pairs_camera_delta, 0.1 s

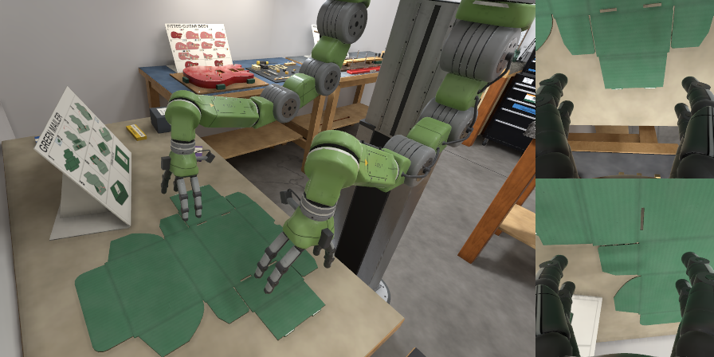R -241 61 824, -16 89 42, 60 43 -67, 126, tips 18 -74 147, 18 74 147, -18 74 147, -18 -74 147. L 56 178 601, -19 82 54, 83 -16 53, 126, tips 18 74 147, 18 -74 147, -18 -74 147, -18 74 147. Base. Camera 611, 9 -83 -56

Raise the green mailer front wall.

R: position x=-13 y=+19 z=-23 rotation rx=-1.6 ry=-0.8 rz=+0.9 thumb thumb_x=+0 thumb_y=+0 thumb_z=+0 ring ring_x=+0 ring_y=+0 ring_z=+0 | L: position x=-31 y=+7 z=+6 rotation rx=-4.0 ry=+13.6 rz=+10.6 | base forward=+0 left=+0 turn_left=+0.0
